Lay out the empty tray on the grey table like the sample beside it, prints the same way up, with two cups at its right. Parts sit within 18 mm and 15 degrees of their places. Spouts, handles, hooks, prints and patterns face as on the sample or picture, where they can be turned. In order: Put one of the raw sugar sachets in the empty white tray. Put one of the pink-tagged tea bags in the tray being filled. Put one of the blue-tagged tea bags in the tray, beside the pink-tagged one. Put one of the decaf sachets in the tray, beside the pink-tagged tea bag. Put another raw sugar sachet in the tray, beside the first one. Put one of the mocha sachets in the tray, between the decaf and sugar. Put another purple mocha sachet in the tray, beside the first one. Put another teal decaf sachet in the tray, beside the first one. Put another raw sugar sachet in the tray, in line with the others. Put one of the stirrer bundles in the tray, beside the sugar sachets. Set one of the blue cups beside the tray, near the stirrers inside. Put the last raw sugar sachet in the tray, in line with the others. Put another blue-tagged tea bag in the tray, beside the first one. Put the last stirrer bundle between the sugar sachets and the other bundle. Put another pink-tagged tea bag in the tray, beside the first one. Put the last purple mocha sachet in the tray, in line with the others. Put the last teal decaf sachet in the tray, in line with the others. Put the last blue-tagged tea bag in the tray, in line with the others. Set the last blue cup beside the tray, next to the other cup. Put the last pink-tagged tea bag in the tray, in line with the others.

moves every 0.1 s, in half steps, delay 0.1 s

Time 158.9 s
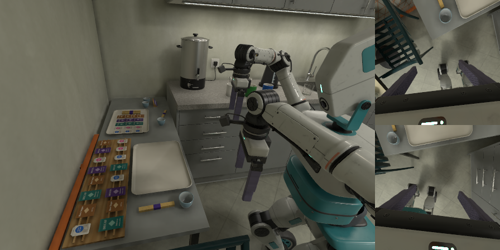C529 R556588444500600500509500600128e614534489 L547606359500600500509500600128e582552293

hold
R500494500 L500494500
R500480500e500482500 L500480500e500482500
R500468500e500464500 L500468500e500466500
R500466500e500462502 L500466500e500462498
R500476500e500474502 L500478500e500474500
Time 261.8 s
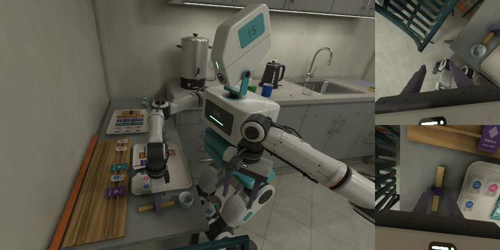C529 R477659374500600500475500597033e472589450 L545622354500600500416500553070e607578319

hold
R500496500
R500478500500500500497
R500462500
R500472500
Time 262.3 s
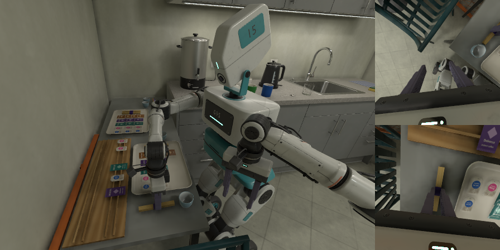C529 R477657375500600500475500597016e472588450 L545622354500600500416500553070e607578319

R500490500
hold
hold
R499484510
R496472526
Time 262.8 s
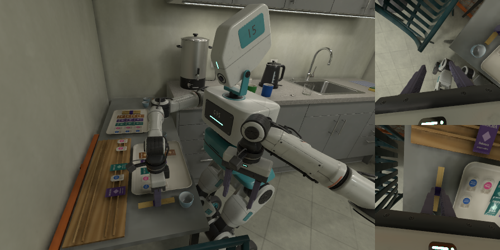C529 R477653375500600500475500597016e472586450 L545622354500600500416500553070e607578319

R490474557
R488486585
R486496601500502498500
R486500605
R486500605
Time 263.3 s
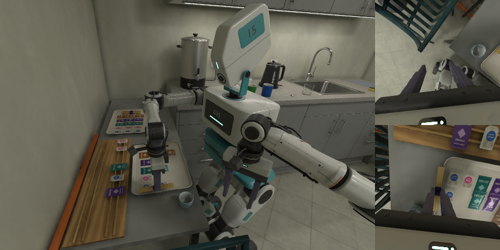C529 R474648392499600499476501597016e461583467 L545622354500600500416500554070e607578319

R486500605
R486502605
R486502605502502498500
R486502605
R484500605
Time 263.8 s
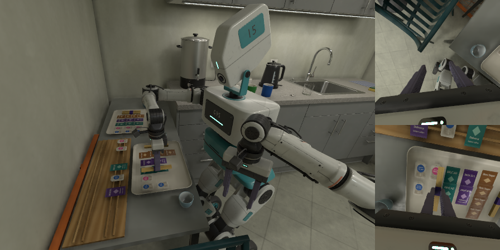C529 R470648421500600499477501597016e453584495 L545622354500600500416500553070e607578319

R484500605
R486502605
R486502605502502500500
R486502603e535498602
R484508599e541500596
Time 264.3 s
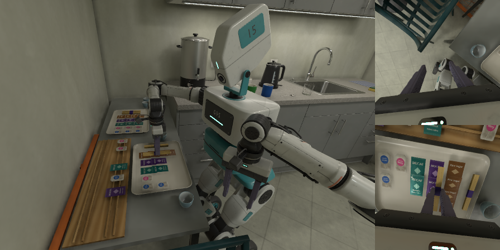C529 R466649450500600499477501597016e457585525 L545622354500600500416500553070e607578319

R486518589e546506591
R492532559
R496538526
R499532506
R500520502502502500503
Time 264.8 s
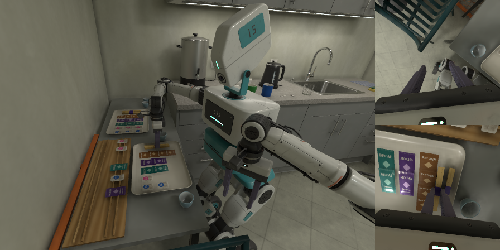C529 R464655469500600499477501597016e466587545 L545622354500600500416500553070e607578319

R500510500
hold
hold
hold
hold
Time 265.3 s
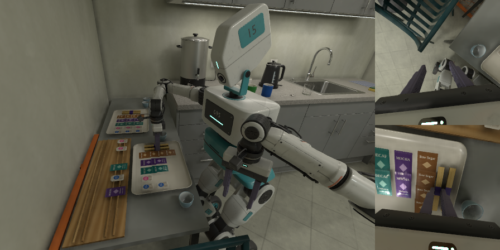C529 R464658469500600500478500598019e466588544 L545622354500600500416500553070e607578319

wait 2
R498480500
R488462498
R456462494
R423472489500500500533
R403484489
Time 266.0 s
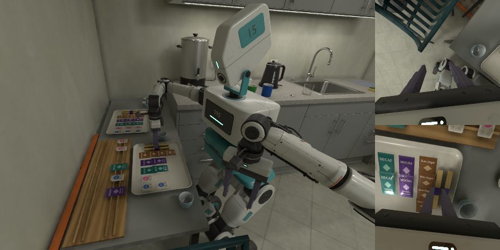C529 R459651469500600500478500598019e466587543 L545622354500600500416500553070e607578319

R399494488
R397500488500500500500e481496463
R395502488e479494459
R397502488e480498457
R405502489e480498453
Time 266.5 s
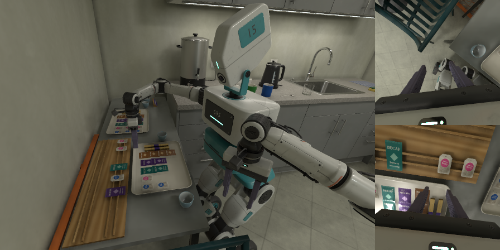C529 R431649465501600500478500598052e460586534 L545622354500600500416500553070e607578319

R428510492
R454516496
R478512499
R492504499
hold
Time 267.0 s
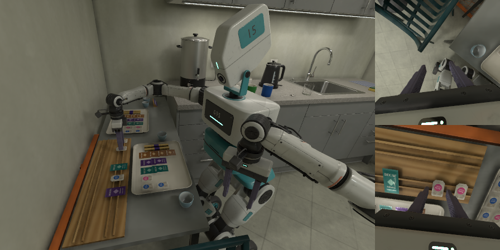C529 R415652464501600500478500598052e457586526 L545622354500600500415500553070e607578319

hold
R502512502
R504522503
R502524502
R500518500
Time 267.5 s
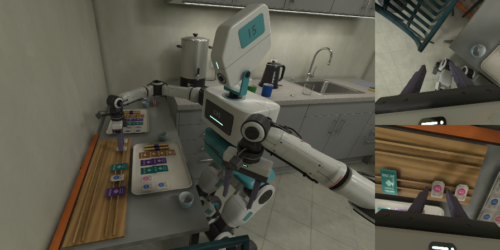C529 R415654464500600500478500598052e457587526 L545622354500600500416500553070e607578319

R500510500
hold
R500502500500500500484
hold
hold
hold
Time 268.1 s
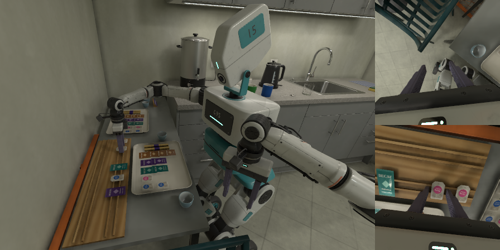C529 R415656464500600500478500598052e457588526 L545622354500600500416500553070e607578319

hold
R500502500500500500497
R500498500
R500480500
R500462498
R500470498
